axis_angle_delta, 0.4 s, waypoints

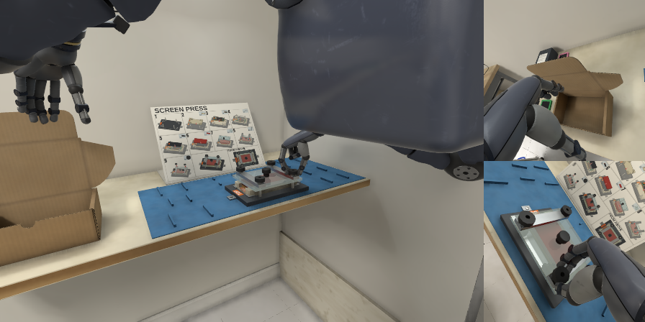R 426 -168 70, 0 0 -100, 87 49 0, 19, tips 12 30 124, 24 66 125, 7 63 124, -10 42 56, -22 42 51. L 463 374 267, 0 0 -100, -81 -58 0, 96, tips 15 12 123, 21 -106 124, 4 -106 125, -13 -107 122, -28 -104 102. Camera -114 298 301, 85 -45 -27, -48 -88 -3

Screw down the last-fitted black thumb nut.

right position: -0.1 0.0 0.0; rotation: 0.00 0.00 -1.00 32.3; gripper: 0.3; thumb: 1.1 3.2 -1.3; index: -0.3 -1.8 -0.7; middle: -0.1 -1.0 -0.4; ring: 0.0 0.0 0.0; little: 0.0 0.0 0.0
left position: 0.0 0.1 0.0; rotation: -0.09 0.28 -0.96 0.2
